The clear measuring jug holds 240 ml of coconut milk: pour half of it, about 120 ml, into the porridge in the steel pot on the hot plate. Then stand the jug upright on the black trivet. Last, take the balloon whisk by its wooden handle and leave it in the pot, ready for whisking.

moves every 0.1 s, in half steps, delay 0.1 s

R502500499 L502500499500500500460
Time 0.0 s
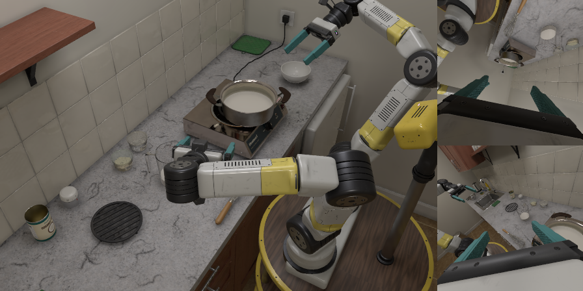C542 R565683568426553459461516591110e654667520 L495688464520541589402500522110e569663406

L494504513499502503460
L481512533497504505460
L470522552492508509500
L467534559488514516460
L468540557486520523471
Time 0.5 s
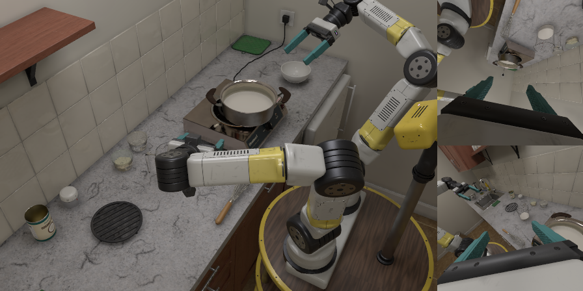C542 R565683568426553459461516591110e654667520 L489692472522545586404496527076e563661412

R503498497 L472538549483522526500
L476536543483522526500
L476536541483522526500
L473538540483522524500
L473538540483520524500
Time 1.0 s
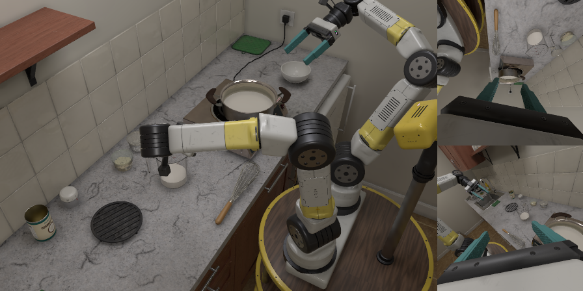C542 R565683568426553459461516591110e654667520 L481703486526564572415480549058e552658431

L473538540483520526500
L475538540483522526500
L472538538481522527500
L473538540483522524500
L472538538483522526500
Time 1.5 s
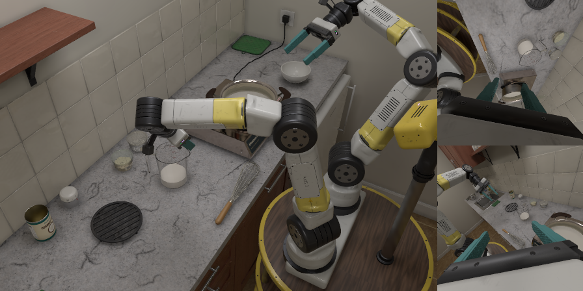C542 R565683568426553459461516591110e654667520 L473714497522581555434471569058e546659446

L471540539483522526500
L471538539483522526500
L470538537483522526500e494510552
L472538536483520526500
L471538539483520526500
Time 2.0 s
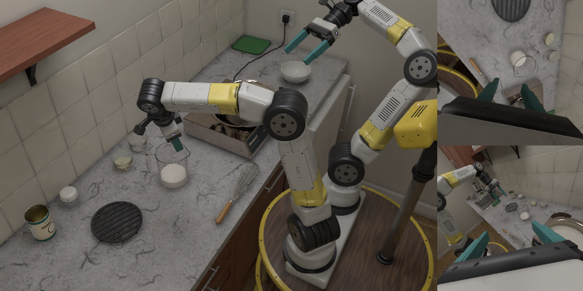C542 R565683568426553459461516591110e654667520 L465725508511592537458471586058e542661459

L470538537483522526500
L470538537483522526500
L470538537483522526500
L470538537483522526500
L467538536483522526500
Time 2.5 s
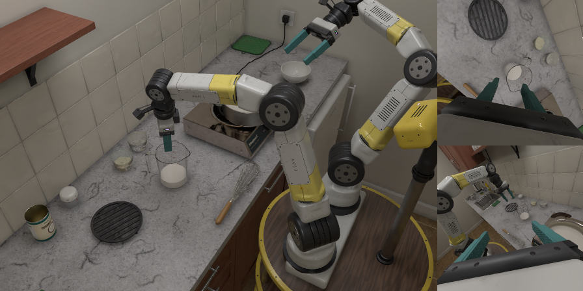C542 R565683568426553459461516591110e654667520 L456736520493598521484479596058e542664471

L469538535483522526500
L468540538483522526500
L466542538483522526500
L464548543485518524500
L459558549487514519500
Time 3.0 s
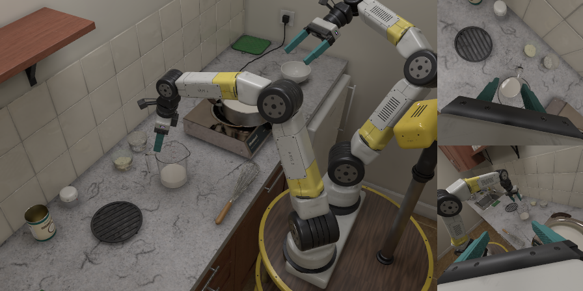C542 R565683568426553459461516591110e654667519 L446748531473596508508494599058e542669484

L462560546493510511500
L468556531497504505500e477538547
L480536517
L493514504
hold
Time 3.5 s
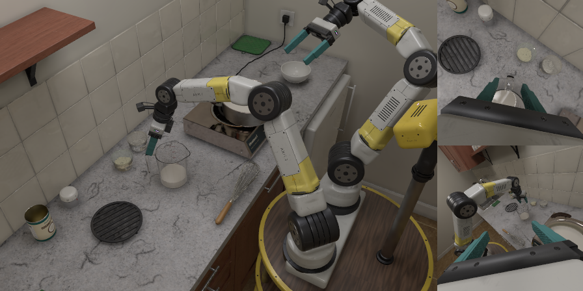C542 R565683568426553458461516591110e655667519 L438761540467594504514501599058e538678497

hold
hold
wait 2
L503496495
hold
hold
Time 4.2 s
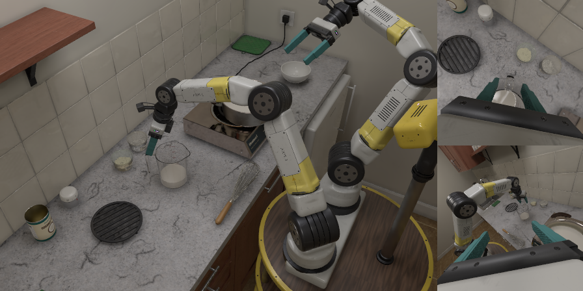C542 R565683568426553458461516591110e654667519 L438761540466594505514500599058e538678497

L499502496
L493520498
L487540498
L481554500
L479560499
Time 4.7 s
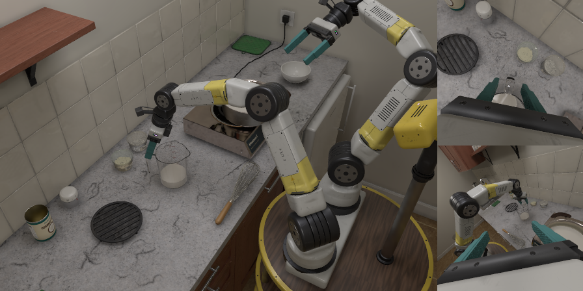C542 R565683568426553458461516591110e654667519 L436767540467594505514500599058e536680498

L479560500
L481554500
L485544500
L489532497
L495514497
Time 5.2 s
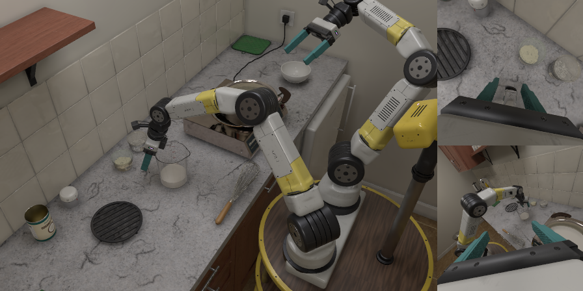C542 R565683568426553458461516591110e655667519 L431782541467594505514500599058e529687503

hold
L501498497
hold
L501500497500500500460
L501500497500500500460
L501498497500500500460
hold
L499498498502500499460
